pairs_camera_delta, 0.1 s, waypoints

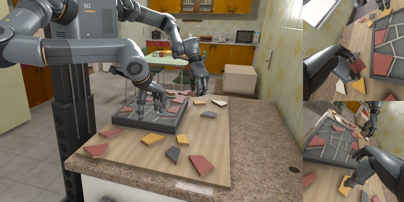R -5 38 759, -3 93 36, 64 -26 72, 79, tips 17 -1 124, 28 95 125, 6 95 125, -13 40 66. L 211 -44 1004, 1 92 38, -32 -36 88, 41, tips 17 -17 124, 26 -74 125, 6 -74 125, -13 -42 57. Base. Camera 414, 2 -93 -36

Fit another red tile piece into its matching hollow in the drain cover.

R: position x=+0 y=+18 z=-47 rotation rx=-0.7 ry=+8.9 rz=+3.4 thumb thumb_x=+0 thumb_y=+0 thumb_z=+0 index index_x=+0 index_y=+0 index_z=+0 middle middle_x=+0 middle_y=+0 middle_z=+0 ring ring_x=+0 ring_y=+0 ring_z=+0 | L: position x=-66 y=+14 z=-46 rotation rx=+0.0 ry=-12.5 rz=-5.5 grip=-14 thumb thumb_x=+1 thumb_y=-14 thumb_z=-2 index index_x=-1 index_y=+7 index_z=-1 middle middle_x=+0 middle_y=+7 middle_z=-2 ring ring_x=+0 ring_y=+1 ring_z=+1 | base forward=+0 left=+0 turn_left=+0.0
